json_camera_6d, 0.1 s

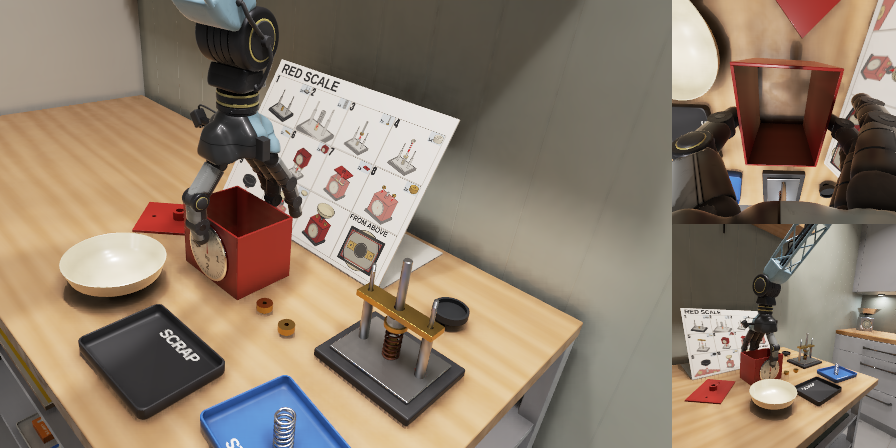R -154 -10 849, -9 86 50, 69 -31 66, 105, tips 0 -68 176, 30 96 176, 0 61 178, -30 95 176. Camera 514, 9 -87 -49
{"arm": {"position": [-0.154, -0.010, 0.849], "rotation": [-0.720, -0.403, 0.564, 0.688, -0.309, 0.657], "gripper": 0.105, "thumb": [0.000, -0.068, 0.176], "index": [0.030, 0.096, 0.176], "middle": [0.000, 0.061, 0.178], "ring": [-0.030, 0.095, 0.176]}}

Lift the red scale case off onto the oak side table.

{"arm": {"position": [-0.154, -0.010, 0.850], "rotation": [-0.721, -0.404, 0.563, 0.686, -0.306, 0.660], "gripper": 0.106, "thumb": [0.000, -0.069, 0.176], "index": [0.030, 0.097, 0.176], "middle": [0.000, 0.062, 0.179], "ring": [-0.030, 0.095, 0.176]}}
